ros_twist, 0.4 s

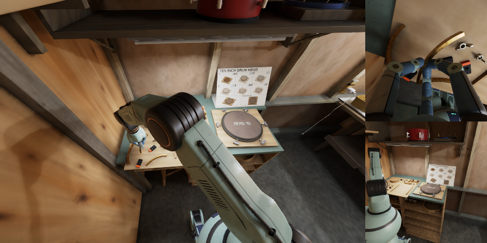R 427 416 68, -1 0 -100, -8 -100 1, 4, tips 0 -12 146, 7 6 144, -6 5 144. Base. Head -5 50. Camera 49 204 707, 64 -6 -77, -9 -100 0

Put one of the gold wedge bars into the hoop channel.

twist: {linear: {x: 0.048, y: -0.231, z: 0.098}, angular: {x: 0.00, y: 0.00, z: 0.15}}
gripper: {position: 0.000}
thumb: {thumb_x: 0.000, thumb_y: 0.000, thumb_z: 0.000}
index: {index_x: 0.000, index_y: 0.000, index_z: 0.000}
middle: {middle_x: 0.000, middle_y: 0.000, middle_z: 0.000}
cmd_vel: {linear: {x: 0.000, y: 0.000}, angular: {z: 0.000}}
head: {pan: 0.00, tilt: 0.00}
